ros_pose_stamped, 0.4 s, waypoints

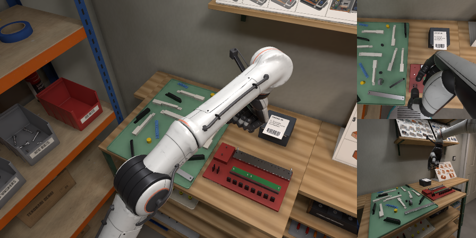R 651 -120 1130, -39 55 -74, 73 -30 -61, 10, tips 25 44 155, 25 89 157, 9 62 106, -14 57 94, -30 55 85. Base. Camera 62 -328 1801, 59 38 -71, 47 -88 -9
pose: {position: {x: 0.6506, y: -0.1197, z: 1.1303}, orientation: {x: -0.805, y: -0.470, z: 0.034, w: 0.360}}
gripper: {position: 0.0098}
thumb: {thumb_x: 0.0245, thumb_y: 0.0444, thumb_z: 0.1549}
index: {index_x: 0.0253, index_y: 0.0893, index_z: 0.1567}
middle: {middle_x: 0.0090, middle_y: 0.0616, middle_z: 0.1057}
ring: {ring_x: -0.0142, ring_y: 0.0571, ring_z: 0.0940}
little: {little_x: -0.0305, little_y: 0.0552, little_z: 0.0852}
base: {forward: 0.0000, left: 0.0000, turn_left: 0.000}

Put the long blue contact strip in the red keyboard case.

pose: {position: {x: 0.6755, y: 0.0234, z: 1.0682}, orientation: {x: -0.875, y: -0.406, z: 0.011, w: 0.263}}
gripper: {position: 0.0103}
thumb: {thumb_x: 0.0242, thumb_y: 0.0451, thumb_z: 0.1544}
index: {index_x: 0.0252, index_y: 0.0895, index_z: 0.1567}
middle: {middle_x: 0.0089, middle_y: 0.0616, middle_z: 0.1058}
ring: {ring_x: -0.0142, ring_y: 0.0571, ring_z: 0.0941}
little: {little_x: -0.0301, little_y: 0.0553, little_z: 0.0845}
